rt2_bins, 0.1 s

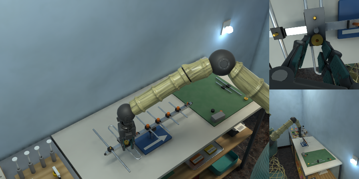R 759 240 951, 0 0 -100, -57 -82 0, 31. Base. Camera 51 966 2231, 50 -55 -67, -74 -67 0

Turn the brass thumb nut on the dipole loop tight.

0 127 124 128 128 128 171 185 128 128 128
